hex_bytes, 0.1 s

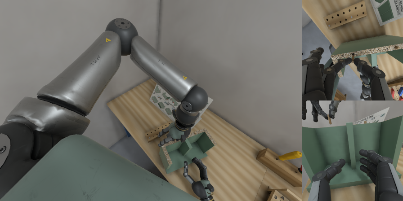R 219 693 125, -26 -2 97, 97 2 26, 36, tips 0 -28 145, 23 25 147, 0 26 147, -23 26 146. L 122 554 208, -1 100 0, 100 1 8, 3, tips 0 12 145, 23 -78 145, 0 -9 146, -23 -82 144. Base. Camera 775, 0 77 64, 100 0 0

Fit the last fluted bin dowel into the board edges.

800800800800800800B65800800800800800800800800800800800800802803814800800800FFF800800800800800800800800800800800800800800800
